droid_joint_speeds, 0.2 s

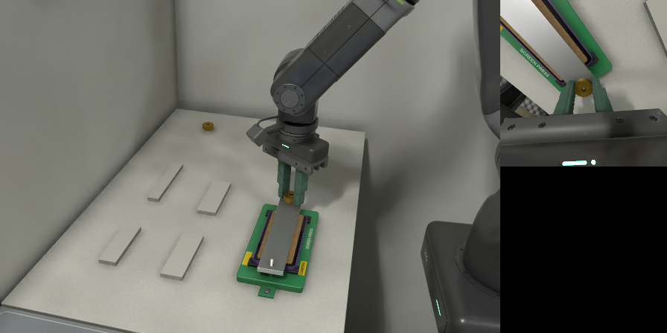R joints 6 32 110 0 38 122, 418 -105 50, 0 0 -100, 78 -63 0, 25. Torso joints 467. Camera 401 703 566, 10 -86 -50, -99 -13 3

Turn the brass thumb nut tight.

[-0.01, 0.00, 0.00, 0.00, -0.01, 2.21, 0.91, 0.000]
